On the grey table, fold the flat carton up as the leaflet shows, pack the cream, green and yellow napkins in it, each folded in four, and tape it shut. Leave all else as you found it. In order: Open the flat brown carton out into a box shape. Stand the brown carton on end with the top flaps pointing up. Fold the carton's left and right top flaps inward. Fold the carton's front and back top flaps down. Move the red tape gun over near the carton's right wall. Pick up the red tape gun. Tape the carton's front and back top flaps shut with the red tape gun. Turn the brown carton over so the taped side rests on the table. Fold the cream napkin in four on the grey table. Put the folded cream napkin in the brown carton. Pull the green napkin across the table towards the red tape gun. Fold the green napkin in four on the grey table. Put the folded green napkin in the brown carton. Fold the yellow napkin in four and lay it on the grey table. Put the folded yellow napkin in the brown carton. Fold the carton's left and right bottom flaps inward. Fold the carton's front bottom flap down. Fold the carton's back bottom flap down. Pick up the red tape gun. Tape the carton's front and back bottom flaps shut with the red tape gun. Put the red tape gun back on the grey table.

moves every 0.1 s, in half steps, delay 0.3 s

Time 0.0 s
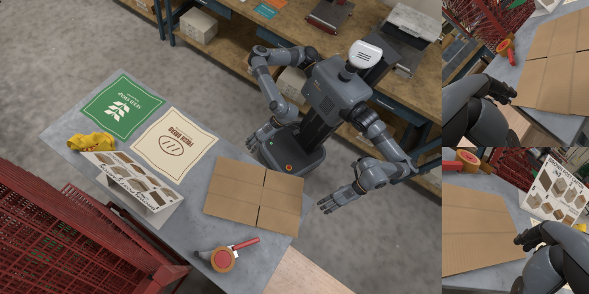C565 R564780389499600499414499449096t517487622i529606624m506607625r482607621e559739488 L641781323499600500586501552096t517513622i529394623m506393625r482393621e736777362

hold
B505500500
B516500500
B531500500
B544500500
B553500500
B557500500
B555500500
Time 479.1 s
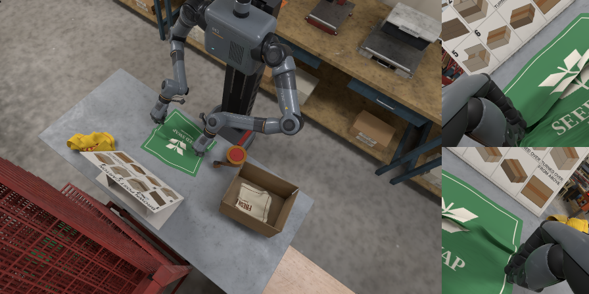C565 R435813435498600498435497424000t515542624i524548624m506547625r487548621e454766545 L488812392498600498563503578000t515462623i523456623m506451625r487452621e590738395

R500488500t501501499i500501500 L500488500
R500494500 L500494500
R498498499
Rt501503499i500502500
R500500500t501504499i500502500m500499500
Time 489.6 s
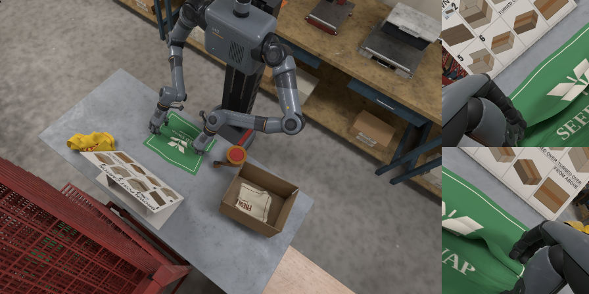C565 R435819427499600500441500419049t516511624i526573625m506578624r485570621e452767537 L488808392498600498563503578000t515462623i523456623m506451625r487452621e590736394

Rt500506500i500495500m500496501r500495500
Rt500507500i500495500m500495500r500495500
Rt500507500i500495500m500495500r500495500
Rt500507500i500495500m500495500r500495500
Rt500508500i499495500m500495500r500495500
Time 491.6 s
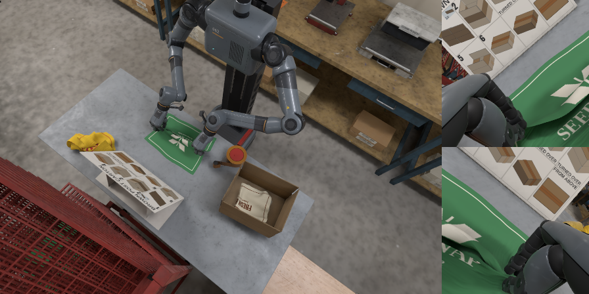C565 R435819427499600500441499419004t516528624i523547624m506550625r487548621e452767537 L488808392498600498563503578000t515462623i523456623m506451625r487452621e590736394

hold
Ri499486493
R499510502
hold
R499508502
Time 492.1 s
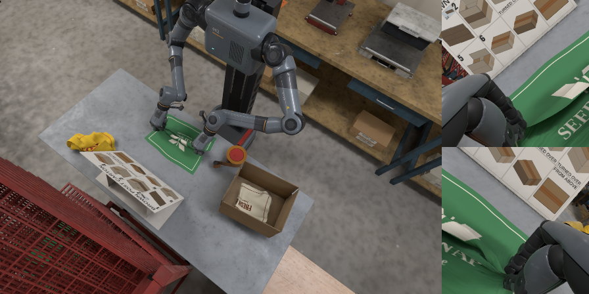C565 R435819427499600500441499419001t516533624i524548624m506551624r487548621e452767537 L488808392498600498563503578000t515462623i523456623m506451625r487452621e590736394

hold
hold
hold
R499510502
hold
R499508502
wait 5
R499510502
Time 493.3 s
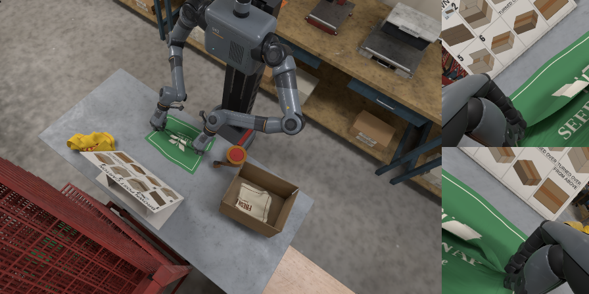C565 R435819427499600499441499419000t516533624i524549624m506551624r487548621e452768537 L488807392498600498563503578000t515462623i523456623m506451625r487452621e590736394

hold
hold
R499508502
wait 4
R499510502
hold
hold
R499508502
hold
hold
hold
R499510502
hold
hold
hold
R498502503
R499494504500502500500
R499484504
R499474504501502498500m500493496
R499470504501504498500
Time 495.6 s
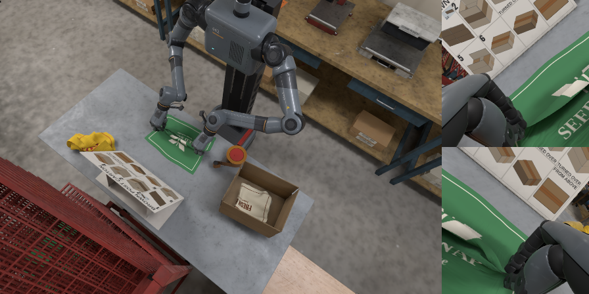C565 R435818427499600500441499419000t516533624i524549624m506552624r487548621e452768538 L488808392498600498563503578000t515462623i523456623m506451625r487452621e590736394

R499470504
R498474503500502500500
R499480502
R499486502500502500500
R501490503
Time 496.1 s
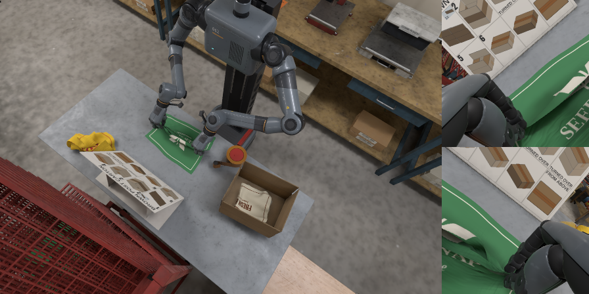C565 R435812428500600500439500421000t516534624i524549624m506551624r487548621e452767538 L488808392498600498563503578000t515462623i523456623m506451625r487452621e590736394

hold
R500498500
hold
hold
R500490500 L500488500
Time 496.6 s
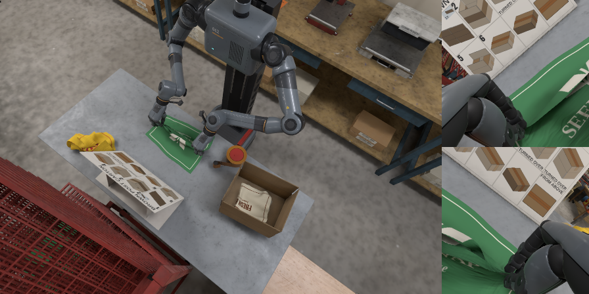C565 R435809429500600500438500422000t516534624i524549624m506551624r487548621e452767539 L488808392498600498563503578000t515462623i523456623m506451625r487452621e590736394

R501478503 L500474500e501484491
R501466503 L500462500501500498500e501478488
R498460503 L500458500e502478489
R498456503 L500454500e502476489
R499456504 L500452500501498498500
R499456504 L500450500
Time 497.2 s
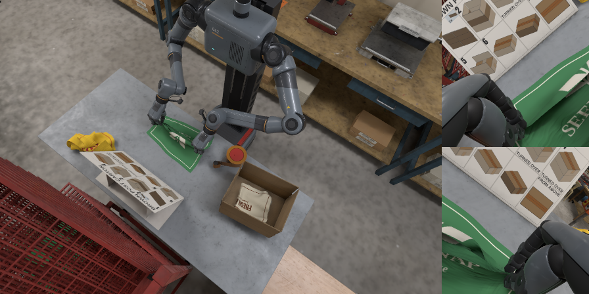C565 R435803429500600500438500422000t516534624i524549624m506551624r487548621e450766538 L488802392499600499563502578000t515462623i523456623m506451625r487452621e591732392

R498456503 L500452500501500498500
R499456502 L498452499501500498500
R499458502503500499500 L498454499
R498464503 L500462500501500498500
R501470503 L501468498
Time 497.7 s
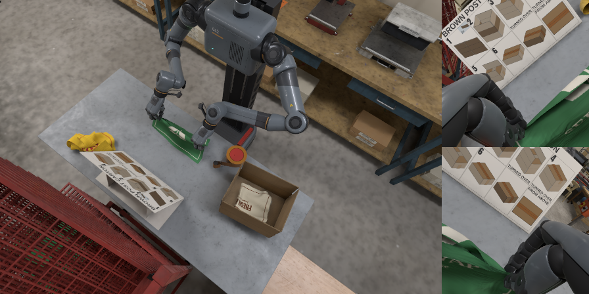C565 R435791430500600500438500422000t516534624i524549624m506551624r487548621e448766537 L488789392500600499562501578000t515462623i523456623m506451625r487452621e592726389

R501480503 L501476498501498498500
R499486502 L500484500
R499492502 L499492502
hold
hold
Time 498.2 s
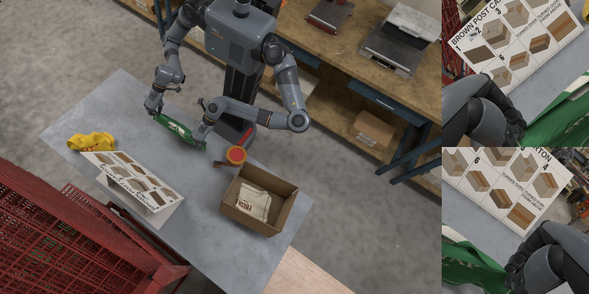C565 R434783431500600501438501422000t516534624i524549624m506551624r487548621e447765535 L488780392501600500561499579000t515462623i523456623m506451625r487452621e592723388

hold
R500502500
R502508501 L502504501
R502518504e500496514 L502510504
R503530507 L502520504
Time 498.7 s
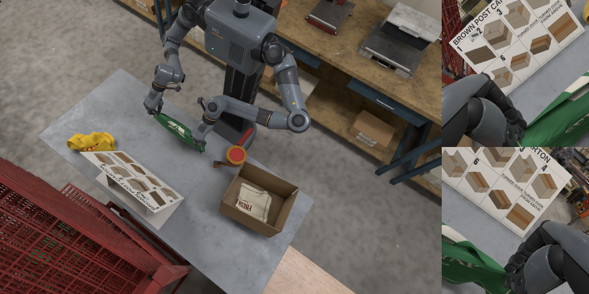C565 R434783431500600501438501422000t516534624i524549624m506551624r487548621e446765535 L488779392501600500561499579000t515462623i523456623m506451625r487452621e591723388

R501538506 L502526501
R502540501 L500532500e499508502
R498538496 L496536495
R492534490 L492534487
R489530485 L488534482
